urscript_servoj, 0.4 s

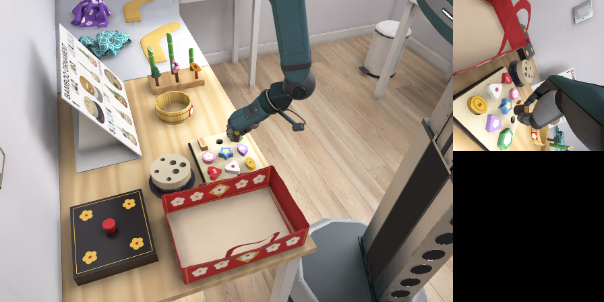R joints 6 88 107 -61 -38, 488 -52 117, 21 -39 -89, 91 40 4, 8, tips 15 31 124, 15 63 125, 6 44 64. Torso joints 979. Base. Camera 479 674 780, 4 -70 -71, -100 -6 0
servoj([0.0999, 1.5322, 1.8653, -1.0660, -0.6620])
rq_move(234)
set_thumb([0.015, 0.031, 0.124])
set_index([0.015, 0.063, 0.125])
set_middle([0.006, 0.044, 0.064])
set_torso([0.979])
set_base([0.000, 0.000, 0.0000])

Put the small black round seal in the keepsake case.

servoj([0.2057, 1.6267, 1.5644, -0.7858, -0.5651])
rq_move(255)
set_thumb([0.016, 0.038, 0.122])
set_index([0.016, 0.055, 0.123])
set_base([0.000, 0.000, -0.0005])
